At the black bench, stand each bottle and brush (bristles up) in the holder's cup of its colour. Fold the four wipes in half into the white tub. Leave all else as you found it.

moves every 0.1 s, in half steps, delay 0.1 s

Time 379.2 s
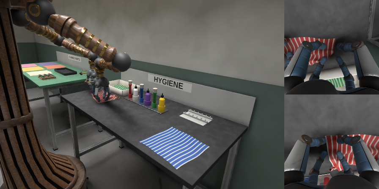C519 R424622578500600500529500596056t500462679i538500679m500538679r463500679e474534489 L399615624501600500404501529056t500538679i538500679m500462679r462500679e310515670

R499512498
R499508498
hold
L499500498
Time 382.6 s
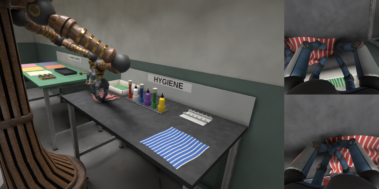C519 R424625578500600500529500596012t500492675i517499670m501523673r502504675e473536489 L399615624501600500404501529056t500538679i538500679m500462679r462500679e310515670

R498500501m499470481
Ri478500485
hold
Rr533496469
R497500499
hold
R498500501
hold
Rr534496469
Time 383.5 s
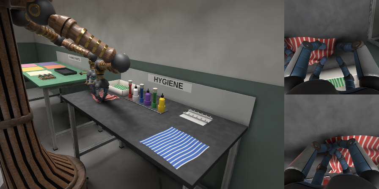C519 R424625579500600500529500596012t500492676i516499670m501523673r502504675e473536489 L399615624501600500404500529056t500538679i538500679m500462679r462500679e310515670

R497500499
hold
R498500501
hold
R497500499
R497500499
hold
R498500501
hold
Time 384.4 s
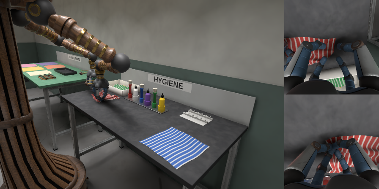C519 R423625579500600500529500596012t500492676i516499670m501523673r502504675e473536490 L399615624501600500404500529056t500538679i538500679m500462679r462500679e310515670

hold
R497500499
hold
hold
R498500501
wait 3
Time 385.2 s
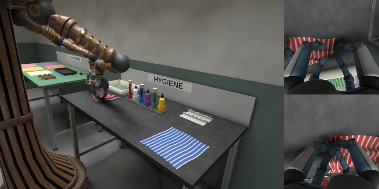C519 R423625580500600500529500596012t500492676i516499670m501523673r502504675e473536490 L399615624501600500404501529056t500538679i538500679m500462679r462500679e310515670

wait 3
R499498498
R499496498
R499494498i478501485
R499492498r534496470
R499490498t500524482
